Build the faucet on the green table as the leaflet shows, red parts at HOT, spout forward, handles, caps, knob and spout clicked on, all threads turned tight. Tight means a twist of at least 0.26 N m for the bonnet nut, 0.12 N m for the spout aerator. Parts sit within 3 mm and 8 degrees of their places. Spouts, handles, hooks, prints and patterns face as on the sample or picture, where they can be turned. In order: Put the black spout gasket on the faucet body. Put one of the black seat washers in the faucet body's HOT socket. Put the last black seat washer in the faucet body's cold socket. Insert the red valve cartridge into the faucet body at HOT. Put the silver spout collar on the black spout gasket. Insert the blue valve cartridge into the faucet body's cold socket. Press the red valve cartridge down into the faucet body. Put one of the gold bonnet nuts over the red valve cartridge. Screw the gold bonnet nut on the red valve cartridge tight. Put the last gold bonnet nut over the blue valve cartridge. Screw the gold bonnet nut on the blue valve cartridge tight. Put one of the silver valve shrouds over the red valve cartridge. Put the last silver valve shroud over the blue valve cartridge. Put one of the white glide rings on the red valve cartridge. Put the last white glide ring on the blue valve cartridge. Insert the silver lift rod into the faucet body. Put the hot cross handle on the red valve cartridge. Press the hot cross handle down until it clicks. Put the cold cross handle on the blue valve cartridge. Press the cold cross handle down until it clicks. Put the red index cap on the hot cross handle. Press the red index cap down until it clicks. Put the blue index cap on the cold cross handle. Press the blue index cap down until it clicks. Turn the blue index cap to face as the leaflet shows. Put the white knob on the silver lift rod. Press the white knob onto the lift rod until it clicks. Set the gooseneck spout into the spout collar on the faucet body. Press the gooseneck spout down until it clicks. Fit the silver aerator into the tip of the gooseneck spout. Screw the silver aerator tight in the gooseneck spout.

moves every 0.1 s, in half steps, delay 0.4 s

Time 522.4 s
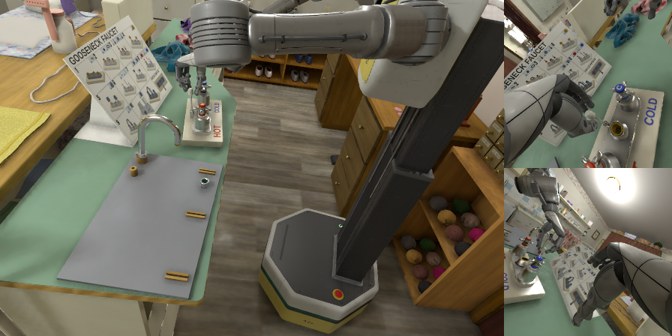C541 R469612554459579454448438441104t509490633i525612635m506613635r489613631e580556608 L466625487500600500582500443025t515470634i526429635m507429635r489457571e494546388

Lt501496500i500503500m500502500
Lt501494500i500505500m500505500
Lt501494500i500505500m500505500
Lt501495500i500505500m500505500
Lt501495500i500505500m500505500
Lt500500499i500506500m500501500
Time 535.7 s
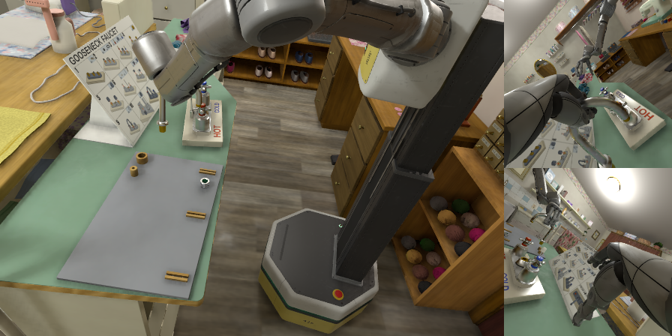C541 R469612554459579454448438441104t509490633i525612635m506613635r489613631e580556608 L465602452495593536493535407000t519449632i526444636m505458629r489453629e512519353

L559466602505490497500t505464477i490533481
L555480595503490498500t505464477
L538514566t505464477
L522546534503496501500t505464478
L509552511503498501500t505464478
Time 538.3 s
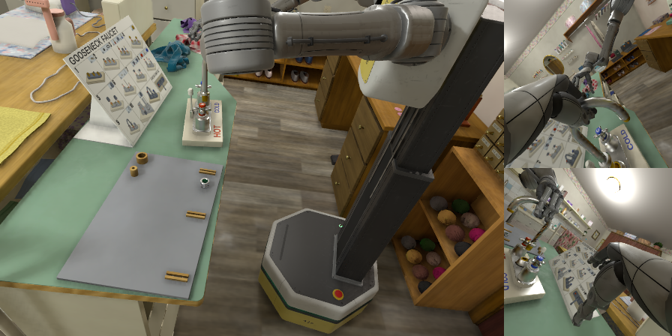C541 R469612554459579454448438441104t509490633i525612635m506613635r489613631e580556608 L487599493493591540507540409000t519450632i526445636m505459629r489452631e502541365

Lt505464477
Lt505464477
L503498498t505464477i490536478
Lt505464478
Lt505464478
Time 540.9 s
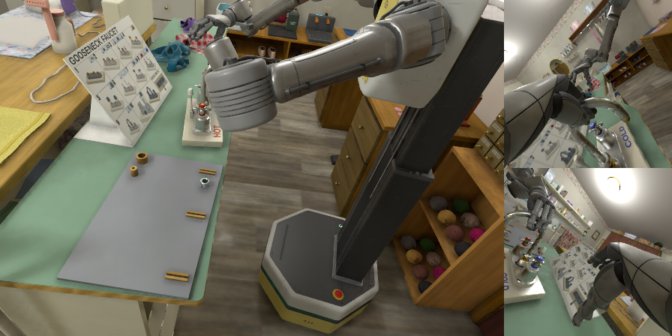C541 R469612554459579454448438441104t509490633i525612635m506613635r489613631e580556608 L487610494489589545507546412000t519450632i526445636m505459629r489451630e505560364

L511504498500500507500t505464478
Lt505464478r500499500
Lt506465478i489536477r500503498
Lt507465478i490535478r500504498
Lt506464478i489536477r500503499
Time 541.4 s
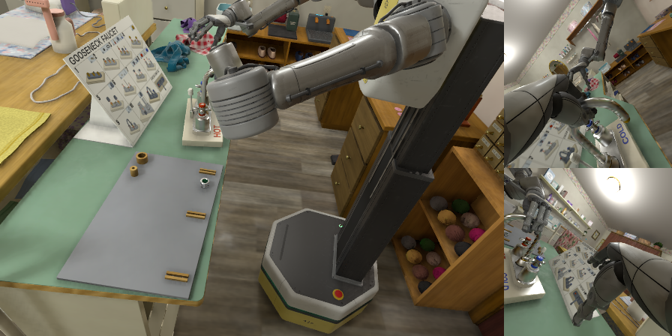C541 R469612554459579454448438441104t509490633i525612635m506613635r489613631e580556608 L489614493485588544505546411000t519450632i526445636m505459629r489451630e506564363

Lt506464478
L503498498t505472485i492527485r500501500
Lt501490496i497510496r500500499
L502498499t500501500i499500500m500499500r500500499
Li499500500r500499500
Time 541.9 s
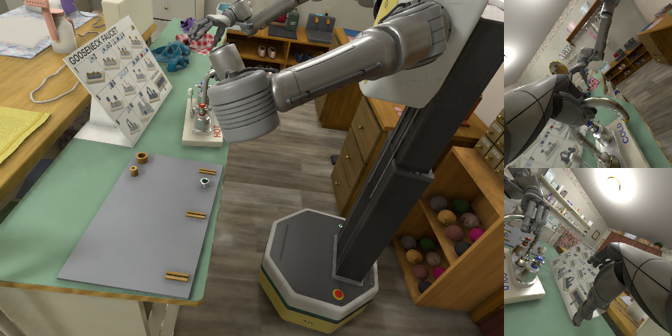C541 R469612554459579454448438441104t509490633i525612635m506613635r489613631e580556608 L489614493484588544504546411000t519450632i526445636m505459629r489453630e506565363

Li499500499m500498500
Lt500501499r500498500
Lt500503500i500499499m500496501r500496500
Lt498509501i500495499m499489503r500490501
Lt498514502i500492500m500483505r500485502
Lt497517503i499490500m500479506r500489501
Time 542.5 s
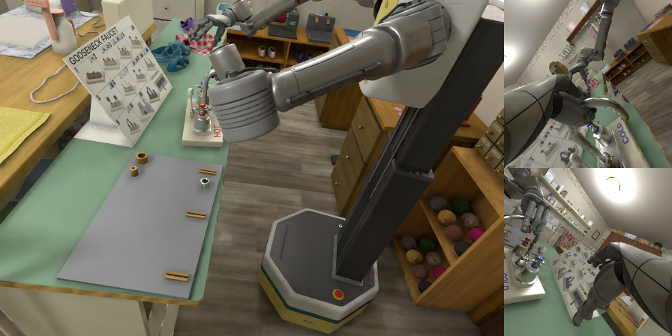C541 R469612554459579454448438441104t509490633i525612635m506613635r489613631e580556608 L489614494484588544504546411000t518451633i526442637m505458629r489452630e506565363

Lt497516502i499490500m500480505r500488501
Lm501486502r499490500
Lt499504500
hold
hold
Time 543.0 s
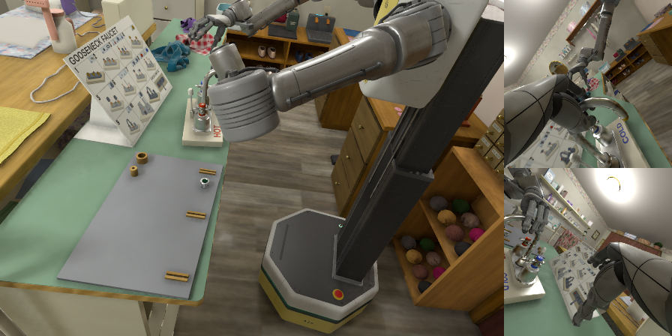C541 R469612554459579454448438441104t509490633i525612635m506613635r489613631e580556608 L489614493484588544504545411010t516463634i526433636m505441633r489437631e506565363

hold
L503502498
L506514499498500497500
L509526499496500493500
L513530499491502489500
L515526498487502485500
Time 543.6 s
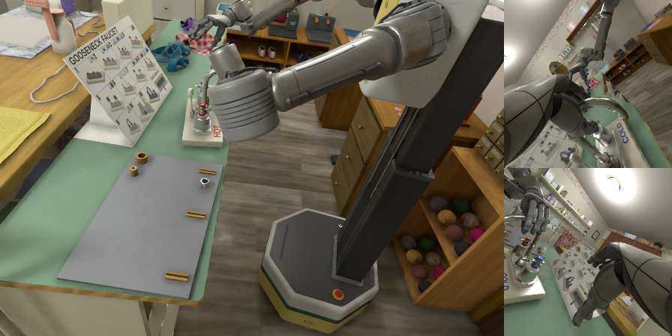C541 R469612554459579454448438441104t509490633i525612635m506613635r489613631e580556608 L489614493484588544504545411029t515472634i525427636m506427635r488427631e506565363

L515518498487500485500
L511510498489500488500
L508504498
hold
hold
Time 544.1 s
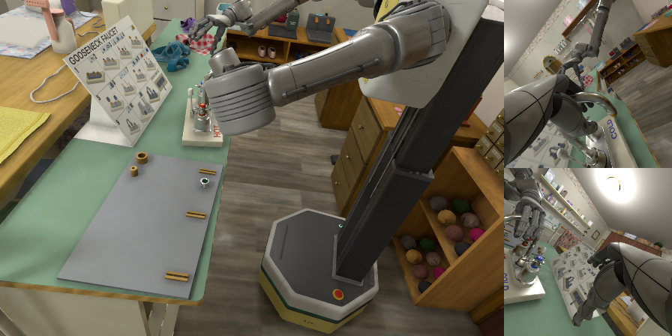C541 R469612554459579454448438441104t509490633i525612635m506613635r489613631e580556608 L492621493492592539507539408029t515472634i525427636m506427635r488427631e504562366

hold
L501506497
L501514497500498500500
L499512498
L494504497500500500500
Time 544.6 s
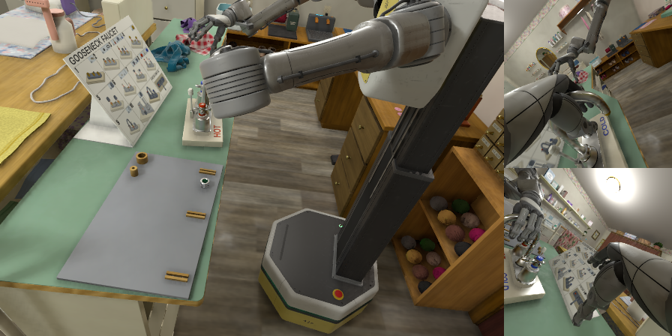C541 R469612554459579454448438441104t509490633i525612635m506613635r489613631e580556608 L493622493497594534508534406029t515472634i525427636m506427635r488427631e502558369

L490500494500504500500
L490500494500506500500
L493500495
Li499501500
hold
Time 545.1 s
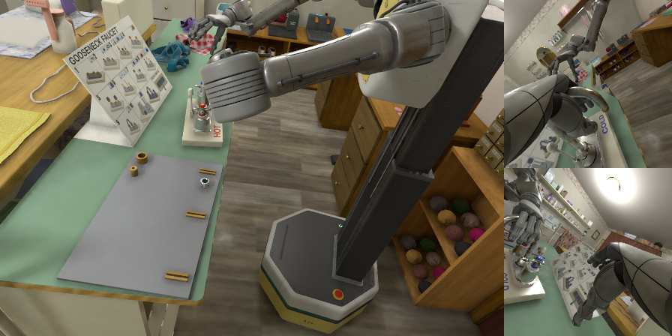C541 R469612554459579454448438441104t509490633i525612635m506613635r489613631e580556608 L492625493497594534509534406029t515472634i525427636m506427635r488427631e502560369

hold
L502502496502506499500
L501502495502508499500
L501502495499506498500
L500502496499502498500i501500499
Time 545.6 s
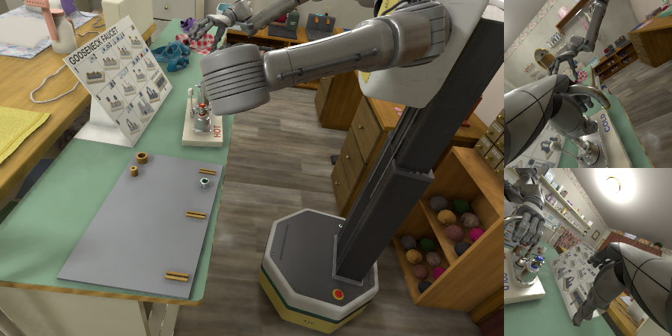C541 R469612554459579454448438441104t509490633i525612635m506613635r489613631e580556608 L491624492497594534507534406029t515472634i524427636m506427635r488427631e502557369

hold
L501502497
hold
L502502499500498500500
L500502500500496500500i500500501
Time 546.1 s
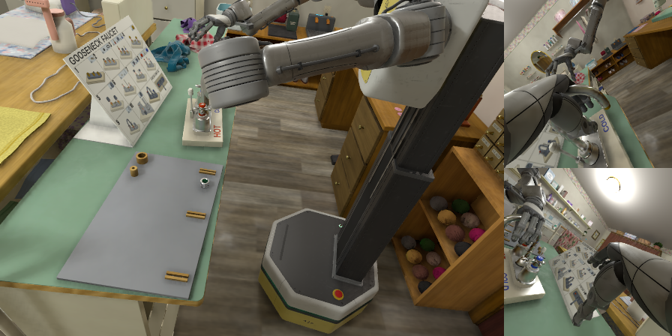C541 R469612554459579454448438441104t509490633i525612635m506613635r489613631e580556608 L491624492499594534503534406029t515472634i525427635m506427635r488427631e501555370

hold
hold
L502502499i499501500
hold
L501504497
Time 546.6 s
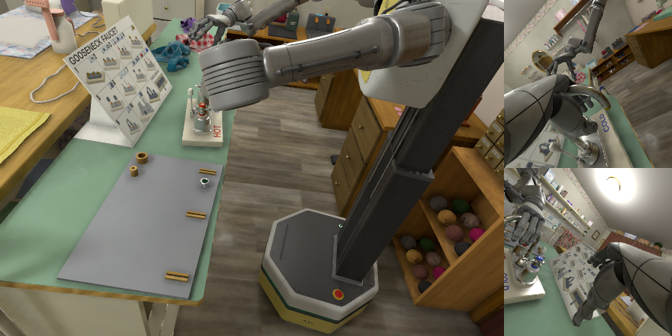C541 R469612554459579454448438441104t509490633i525612635m506613635r489613631e580556608 L491625492498594534504534406029t515472634i525427635m506427635r488427631e501555370

L501508497
L499512498
L496516498
L499518498
L500520500
L500522500i501500500
hold
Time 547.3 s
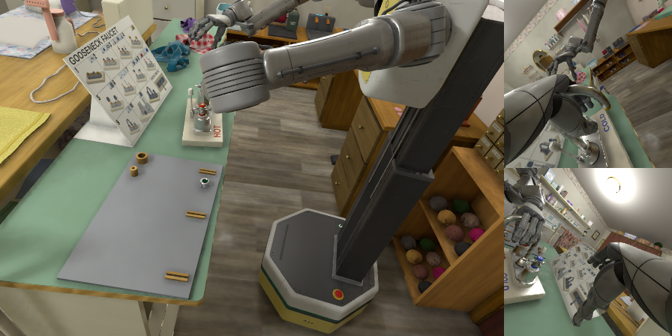C541 R470612554459579454448438441104t509490633i525612635m506613635r489613631e580556608 L491625492498594535504535406029t515472634i524427636m506427635r488427631e501557369

hold
L500488500
L500472500i500500499
L495444499501496497500
L491416489500492500500
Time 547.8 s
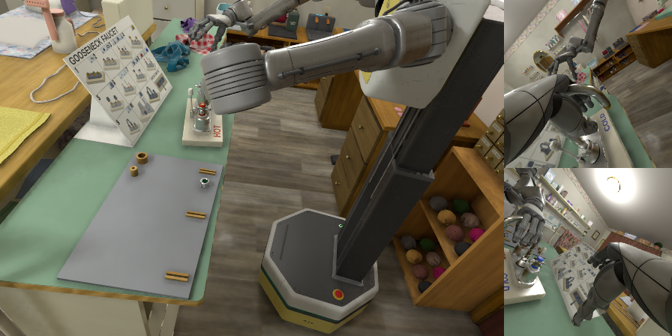C541 R470612554459579454448438441104t509490633i525612635m506613635r489613631e580556608 L490625492497594535504535406029t515472634i525427636m506427635r488427631e501557370

L495400480500494500500i500500501
L500402472
L501420474
L501442478500500500500
L502468487
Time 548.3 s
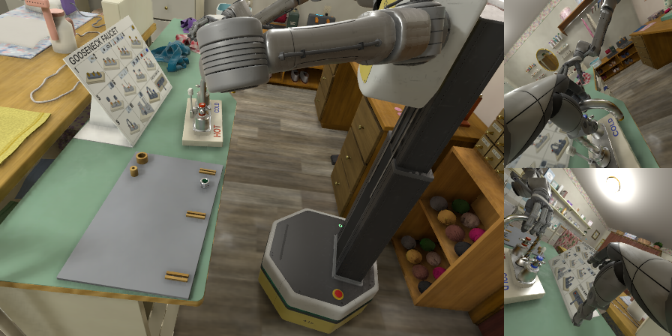C541 R469612554459579454448438441104t509490633i525612635m506613635r489613631e580556608 L488611491497594534508534406029t515472634i525427635m506427635r488427631e501547368

hold
hold
hold
hold
L503498498
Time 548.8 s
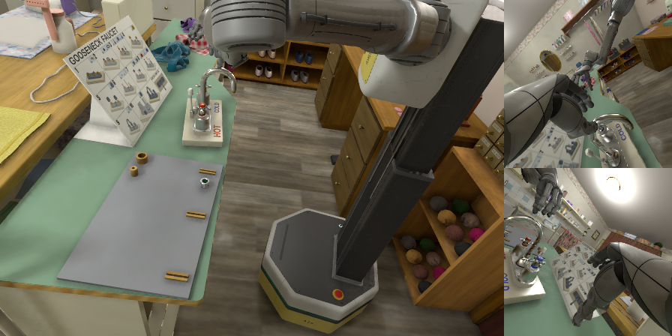C541 R469612554459579454448438441104t509490633i525612635m506613635r489613631e580556608 L488595486497594534509534406029t515472634i525427636m506427635r488427631e504528363

Lt500501500i499498500
Lt498509502i498488502m500507496r500505498
Lt496522502i496475502m499520476r500522484
Lt495531499i495469499m500522460r500528465
Lt496527496i494475496m501513458r500520455
Lt498516497i495486497m501506476r500507462
Lm500503490r501501478
Lm500501494
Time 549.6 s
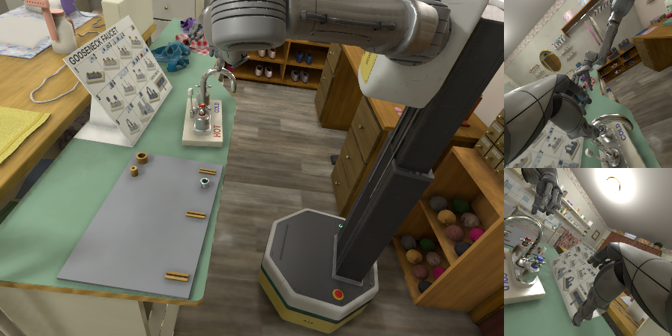C541 R469612554459579454448438441104t509490633i525612635m506613635r489613631e580556608 L488595486497594534508534406046t512488637i522407638m505444618r488444620e504527363

Lr501500497
L502502487499502505500t501495501i500503501
L504508467498504513500t501491501i500506501
L505518441494508522500t502490500i500509500
L505528416493512532500t502490500i500510500
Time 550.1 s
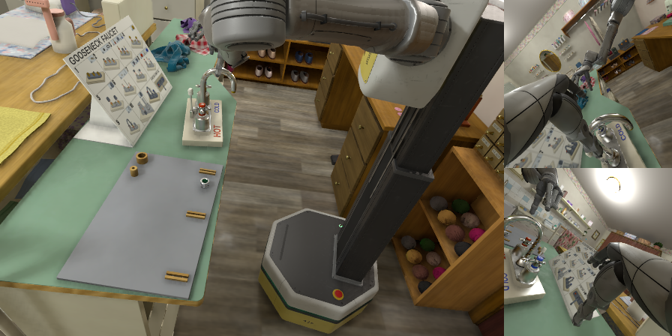C541 R469612554459579454448438441104t509490633i525612635m506613635r489613631e580556608 L488595486497594534508534406072t509510633i516389635m506453581r489457572e504527363

L506540395491514540500t502491500i500509500
L507548380490516547500t502491500i500510500
L506552379489518548500t502490500i500510500
L506554383489518545500t502490500i500510500
L503552394495516542500t502490500i500510500
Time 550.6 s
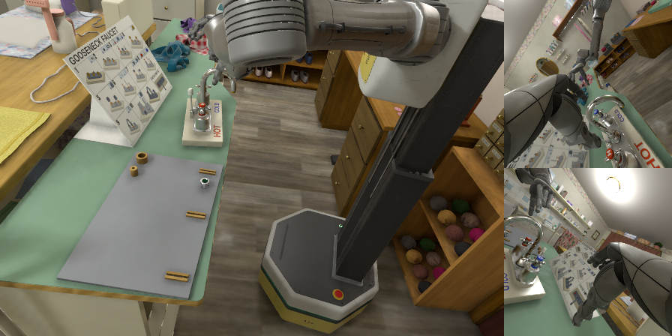C541 R469612554459579454448438441104t509490633i525612635m506613635r489613631e580556608 L488602468477593530493529405051t511495634i517403636m506453580r489457572e512530349

L504546412499512535500t500496500i500506500r500500499
L504540426501510530500t500504500i500501500
L502538432502510527500t500502500i500502500
L504540431502510527500t500498500i499503500
L504542426503510529500t501495500r500500501
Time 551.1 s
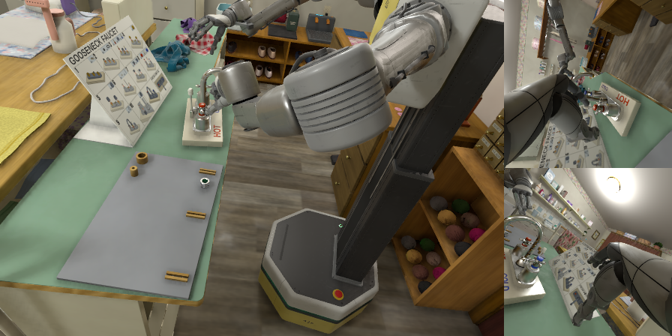C541 R469612554459579454448438441104t509490633i525612635m506613635r489613631e580556608 L488614441448580530471516406030t513481634i517417636m506453580r489457572e531540330

L503546422502510531500t501495500i500502500
L503548422503508533500t501484497i502517496m500500498r500499499
L503546425503508533500t500499500i500501500m501500500r500499500
L503544441502508527500t499503501m500500501
L503540468t499506501r500500501
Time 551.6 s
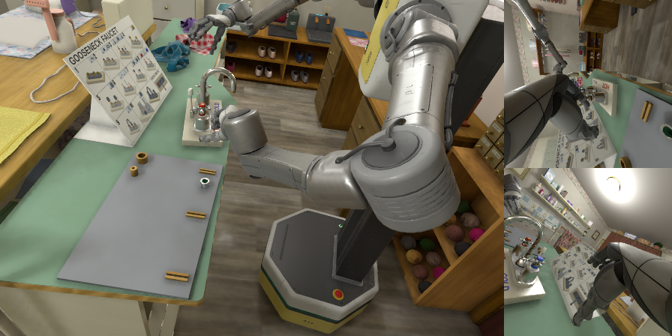C541 R469612554459579454448438441104t509490633i525612635m506613635r489613631e580556608 L487624422432563538457508410027t514480634i516420636m506453580r489457571e555558318

L500530488
hold
hold
hold
hold
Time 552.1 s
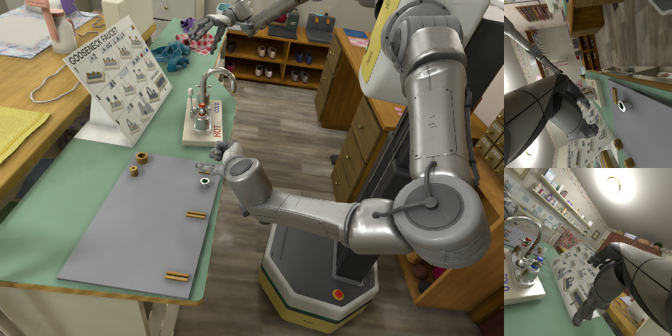C541 R469612554459579454448438441104t509490633i525612635m506613635r489613631e580556608 L487635407423547544450500413024t514477634i516421636m506453580r489456572e574574316

hold
hold
L501500502
hold
L501498502
hold
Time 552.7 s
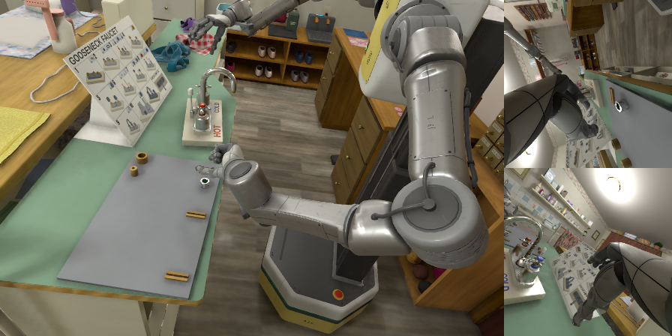C541 R469612554459579454448438441104t509490633i525612635m506613635r489613631e580556608 L487636407423547543451500413024t514477634i516421636m506453580r489456572e575575316

hold
L503514501t500498500i500503499
L503532501t500496500i500505499r500500499
L502548499t501488498i501513498m500500497r500500497
L503556501t500499500i500499500m500499500r500501500
L503556501i499497501
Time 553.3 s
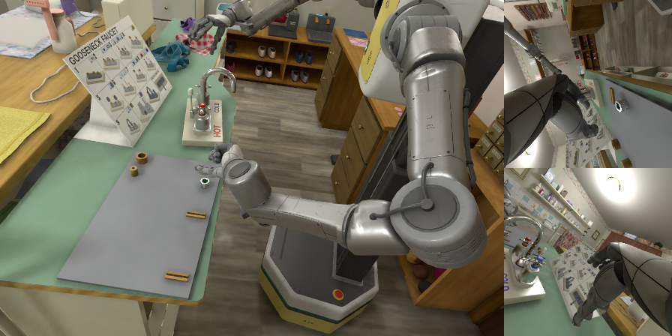C541 R469612554459579454448438441104t509490633i525612635m506613635r489613631e580556608 L487636407423547543451500413024t514477634i516421636m506453580r489456572e574575316

L503548501i499495501m500500502
L503534501
L502522499
L502512499
hold
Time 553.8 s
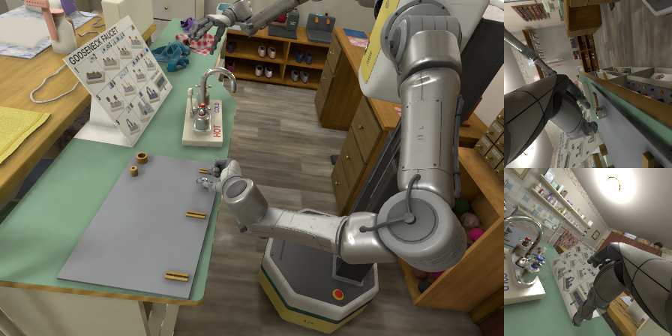C541 R469612554459579454448438441104t509490633i525612635m506613635r489613631e580556608 L487650407423547543451500413019t515474634i516424635m506453580r489457571e575585320

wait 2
Lt501497500i500504500
Lt501495500i500505500
Li500505500
Lt501496500i500506500
Lt500497500i500505500
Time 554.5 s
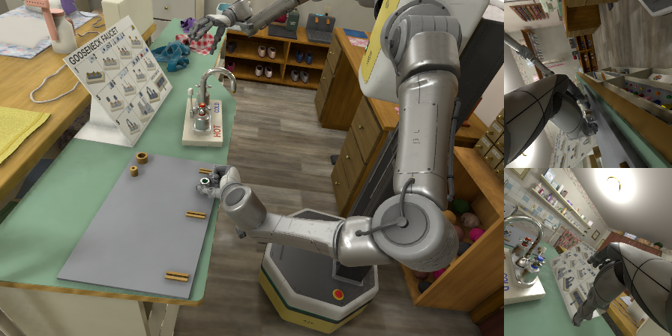C541 R469612554459579454448438441104t509490633i525612635m506613635r489613631e580556608 L487655407423547543451500413019t514474634i516424636m507453581r489457571e575589322

Lt500499500i500501499
Lt500495499i501507498m500500499r500499499
Lt501488497i502513496m500500497r500500497
Lt501483495i502517495m500500496r500500497
Lt501483495i502515495m500500496r500500497
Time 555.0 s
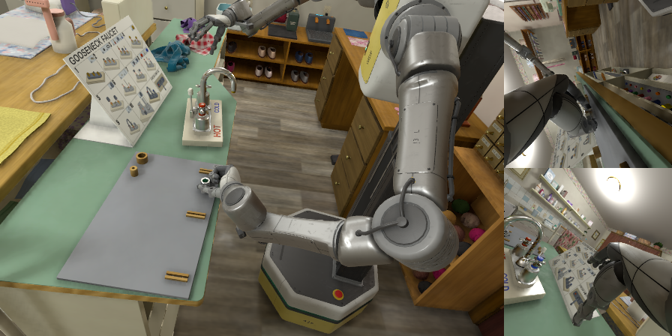C541 R469612554459579454448438441104t509490633i525612635m506613635r489613631e580556608 L487654407423547543451500413011t515470634i516431636m507453580r489457571e575589322

Lt501482495i502515495m500500497r500500497
Lt501483495m500500497r500500497
Lt501483495m500500497r500500497
Lt501483495m500500497r500499497
Lt501483495m500500497r500499497
